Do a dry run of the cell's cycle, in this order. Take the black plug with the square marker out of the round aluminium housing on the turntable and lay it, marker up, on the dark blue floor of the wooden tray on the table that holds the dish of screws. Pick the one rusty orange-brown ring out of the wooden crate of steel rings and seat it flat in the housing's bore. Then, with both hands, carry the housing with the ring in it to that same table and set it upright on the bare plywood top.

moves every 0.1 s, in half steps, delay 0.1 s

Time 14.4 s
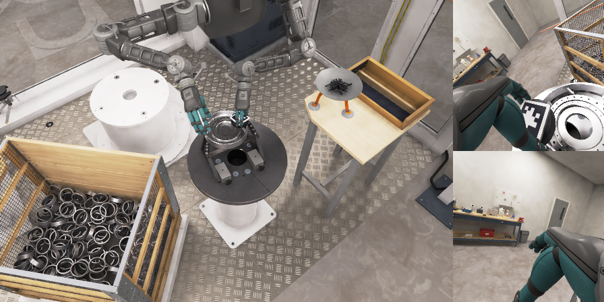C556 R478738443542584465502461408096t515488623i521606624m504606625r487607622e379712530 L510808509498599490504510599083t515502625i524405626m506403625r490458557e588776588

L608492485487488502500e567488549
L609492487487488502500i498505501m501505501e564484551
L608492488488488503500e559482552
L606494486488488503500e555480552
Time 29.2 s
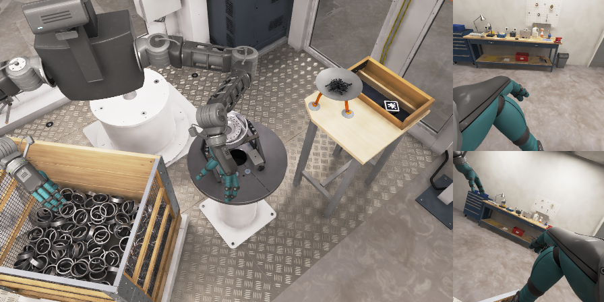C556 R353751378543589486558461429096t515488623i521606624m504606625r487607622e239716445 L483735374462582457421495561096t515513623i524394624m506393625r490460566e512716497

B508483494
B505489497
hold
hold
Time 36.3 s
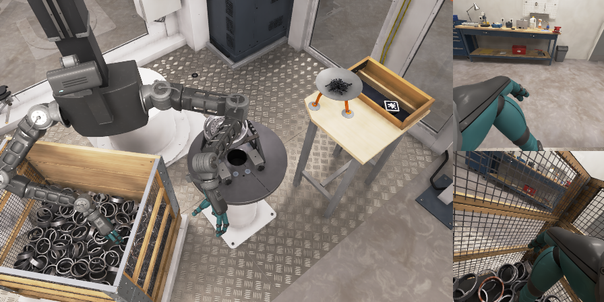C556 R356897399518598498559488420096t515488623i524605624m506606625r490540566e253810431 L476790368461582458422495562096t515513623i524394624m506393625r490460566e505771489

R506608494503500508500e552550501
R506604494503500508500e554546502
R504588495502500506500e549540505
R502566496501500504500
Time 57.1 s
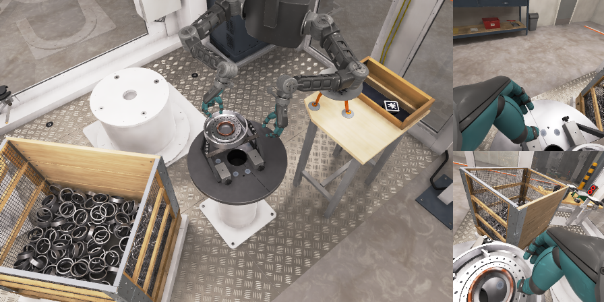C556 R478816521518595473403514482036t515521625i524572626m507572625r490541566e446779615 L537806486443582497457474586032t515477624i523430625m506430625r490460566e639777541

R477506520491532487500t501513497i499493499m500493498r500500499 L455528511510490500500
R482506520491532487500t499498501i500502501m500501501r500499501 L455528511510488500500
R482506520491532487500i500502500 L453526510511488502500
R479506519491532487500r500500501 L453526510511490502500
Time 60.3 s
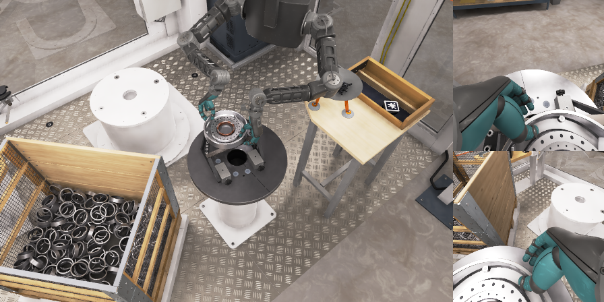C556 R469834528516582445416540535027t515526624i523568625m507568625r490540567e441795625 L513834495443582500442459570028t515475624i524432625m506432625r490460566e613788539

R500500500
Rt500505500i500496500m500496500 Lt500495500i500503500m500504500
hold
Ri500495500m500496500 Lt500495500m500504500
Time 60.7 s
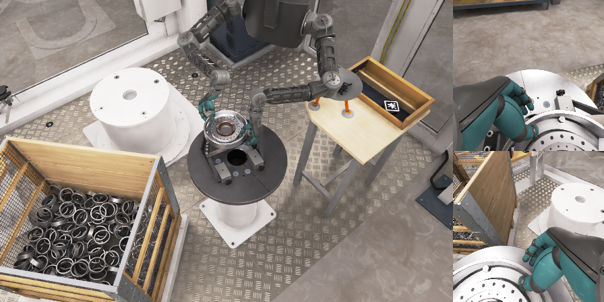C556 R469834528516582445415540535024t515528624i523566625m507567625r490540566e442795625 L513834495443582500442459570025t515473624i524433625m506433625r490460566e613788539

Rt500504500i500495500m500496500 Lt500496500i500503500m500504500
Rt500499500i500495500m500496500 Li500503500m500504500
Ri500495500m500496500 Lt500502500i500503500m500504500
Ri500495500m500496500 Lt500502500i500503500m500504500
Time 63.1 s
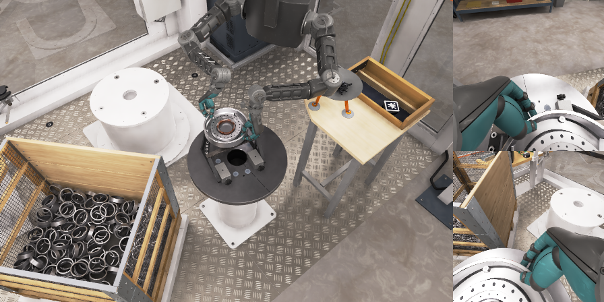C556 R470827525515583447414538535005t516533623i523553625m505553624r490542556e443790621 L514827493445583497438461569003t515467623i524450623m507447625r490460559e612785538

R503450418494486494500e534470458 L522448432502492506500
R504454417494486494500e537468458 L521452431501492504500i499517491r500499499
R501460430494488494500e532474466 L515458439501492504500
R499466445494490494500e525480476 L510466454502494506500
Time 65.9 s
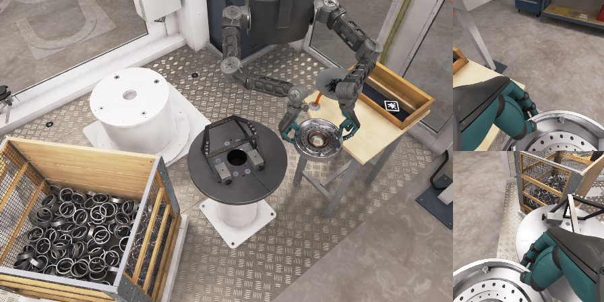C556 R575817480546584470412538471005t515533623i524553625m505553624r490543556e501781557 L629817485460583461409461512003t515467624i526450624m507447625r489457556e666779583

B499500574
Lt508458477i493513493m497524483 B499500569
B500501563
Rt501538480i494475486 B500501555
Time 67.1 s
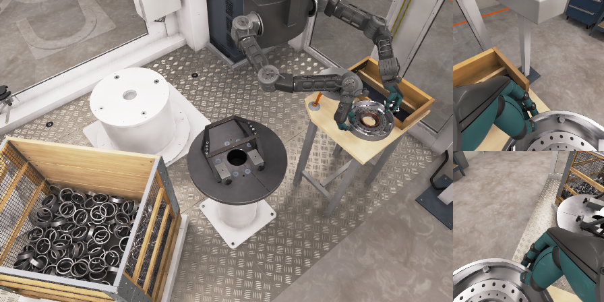C556 R637817497554584489428538441005t515533623i523553625m505553624r490543556e543781542 L686817521477583449410461478003t515467624i527450624m507447625r489457556e686779629

Lt509458476i493514493
hold
hold
Li501511495m497524482
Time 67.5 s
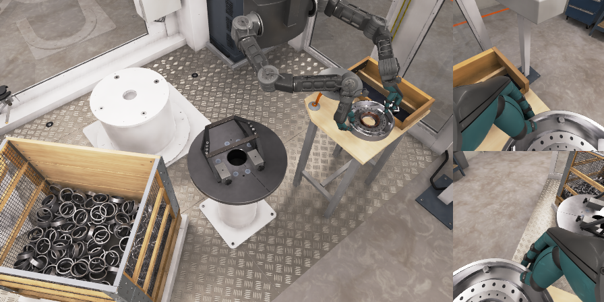C556 R637817497554584489428538441005t515533623i523553625m505553624r490543556e543781542 L686817521477583449410462479004t515467624i518450623m506447625r489457556e686779629

hold
hold
R501514502500500500500 L505514504500500500500
R503536508t500538480i494474485m500483490 L504538509
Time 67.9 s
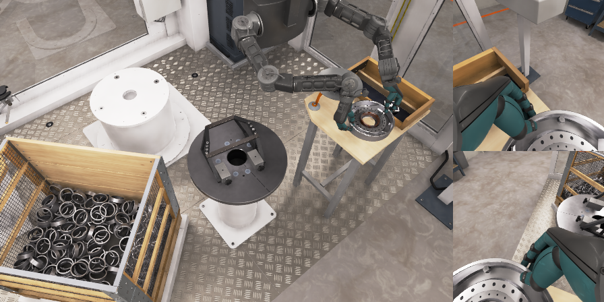C556 R637818497552584488427537442005t515533623i523553625m505553624r490543556e544782542 L686818521478583449410463478003t516467624i522450624m507447625r489457556e686780629

R502554513 L505556514
R501556512 L506556513
R502554506 L507556507t507459477m497525482
R504550502 L508552504
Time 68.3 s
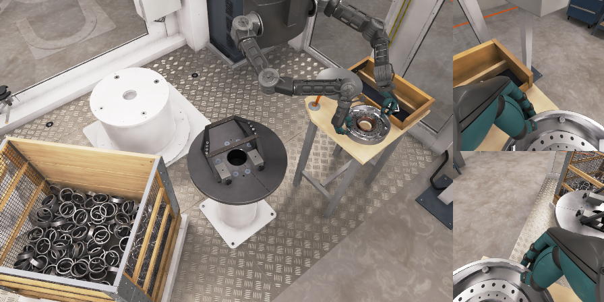C556 R637830500551585488427536442005t515533623i524553625m505553624r490543556e544787543 L686830524478584450410463478003t516467623i522450624m507447625r489457556e687784632

R503548501e487524502 L507548503e502518511
R502544499e488520501 L507546500e500516507
R501534494e488516501 L505536497e499514503
R501520494e488514501 L505522497e501510502
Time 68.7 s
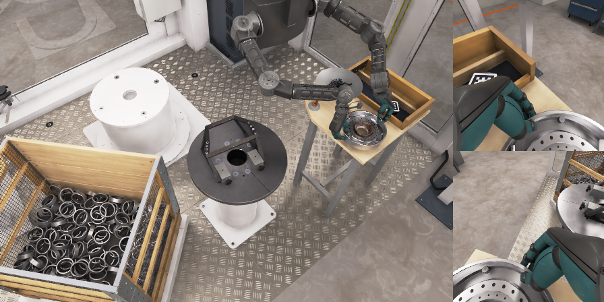C556 R637842501551585488427536442005t515533623i524553625m505553624r490543556e544792545 L686842525478584450410463478003t515467623i522450624m506447625r489457556e686789633

R501510494e487510499 L505510497e503506505
R502506496e489508498 L508506497e502506503
R502504496e489506498 L506506498e503506505
R501502494t501537481m499484491e488504496 L505504497e501504504
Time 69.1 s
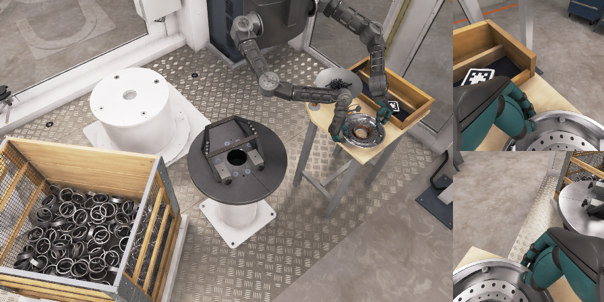C556 R637846501551585487427536442005t514533623i524553625m505553624r490543556e544794546 L686845524478584450410463478003t515467623i522450624m506447625r489457556e686791633

Re488504496 Li498510495m497525481e501504502
hold
Rt501538481m498486492
hold
R503506498t500530487i495481490m498489495 L502508499t505467485i499507497m498520487
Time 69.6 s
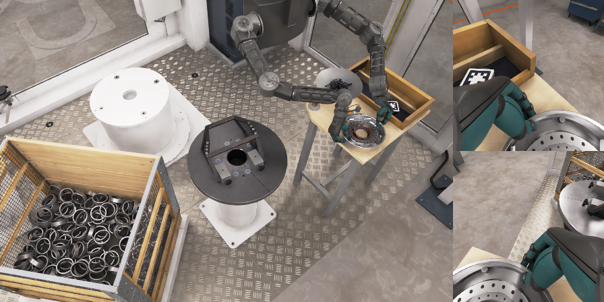C556 R637846501552585487427536442005t515532623i524552625m507553624r490543556e544794546 L687846524478583449410463478003t515467623i522450623m506448624r489457556e686791633

Rt499511497i498493497m499496498 L503506498t501488496i500502499m499507496
R502504499t500499500i500501500m500501500 L502504499t500501500i500499500m500499500
R502504499t501497500i500503500m501504500 Lt500503500i500497500m500496500
Rt500496500i500505500m500506501 Lt501504499i500495500m501494500
R502500499t500494500i501513500m500512501r500498504 L500502500t501506500i501487501m500487501r500502504
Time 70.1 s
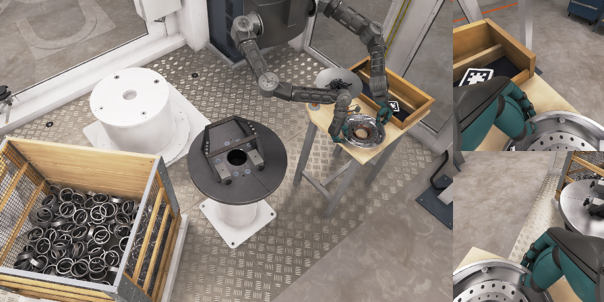C556 R637846500553584488428537442009t515529624i524554625m507553624r490543556e543795545 L687846524477583449410462479007t514470624i523449623m506447624r489457556e686792634

R501494502i501514500m499509501r500499505 L500496500t501504500i501487501m500490501r501501505
R501478502t500501501i500508501r500499506 L498480501t500500501i501491502r501501505
R500462500i499501501m499502501r500499506 L498462501r500501506
R496448498r500499505 L502448503t500497501r500501505
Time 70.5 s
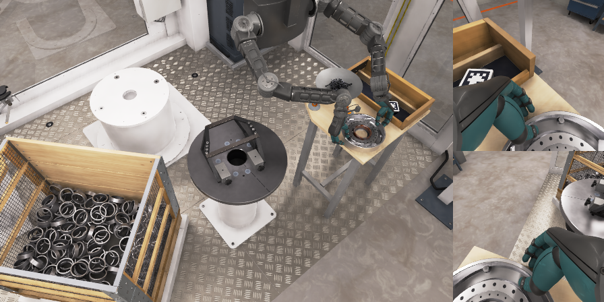C556 R637845501554584489428538441026t514524624i524567625m507564625r490542560e543794545 L687844524476583449410461479024t515474624i524435625m506435625r490458560e686791634

R490438500m500501500e488472486 L504440507r500501504e513472505
R482426502e480468482 L506428515t500499500e517466515
R475416502e476466482 L510416522r500500501e521464517
R469412501e473468482 L515410529
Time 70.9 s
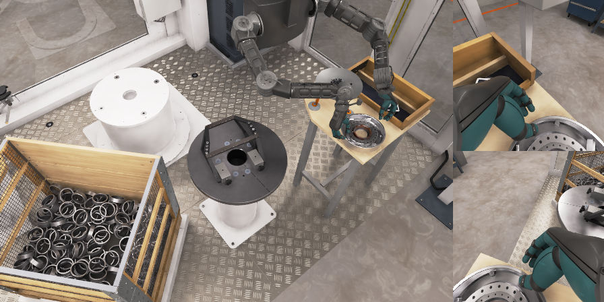C556 R635832501554584489428538441023t514528625i523565626m506565625r490541565e540789542 L687832526476583449410461479022t515472625i524435626m506435625r490460565e688786635

R471416503e473468485 L515414529
R475432502 L511432524
R482454502 L506454515
R491476501 L503478508
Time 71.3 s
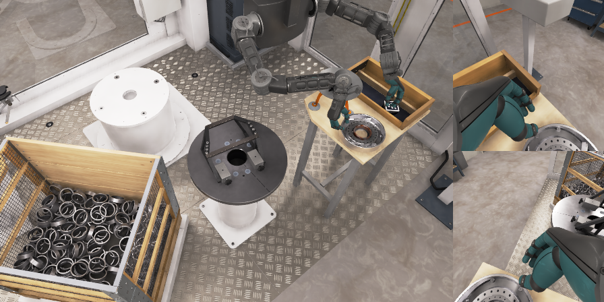C556 R629814501554583489428538441023t514528625i523565626m506565625r490541565e534782539 L691813532476583449410462479022t515472624i524435626m506435625r490460566e693779640

R497492499
hold
hold
hold
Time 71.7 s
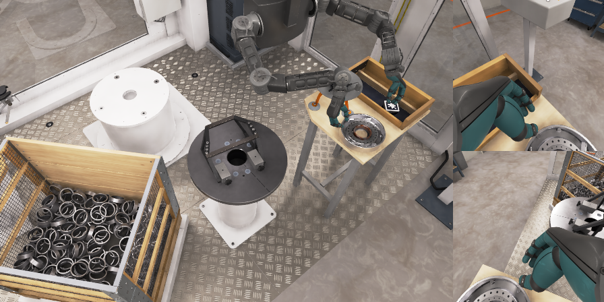C556 R628812501554584489428538441023t514528625i523565626m506565625r490541565e534782539 L691812532476583449410461479022t515472624i524435626m506435625r490460566e693778640

hold
hold
hold
hold
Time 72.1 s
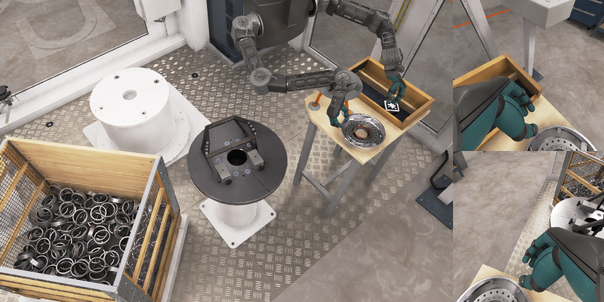C556 R628812501554584489428538441023t514528625i523565626m506565625r490541565e534782539 L691812532476583449410461479022t515472624i524435626m506435625r490460566e693778640

hold
hold
hold
hold
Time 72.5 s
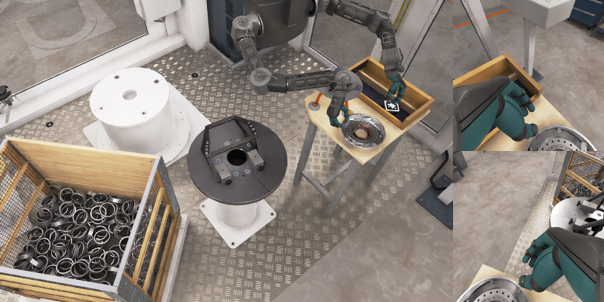C556 R628812501554584489428538441023t514528625i523565626m506565625r490541565e534782539 L691812532476583449410461479022t515472624i524435626m506435625r490460566e693778640

done
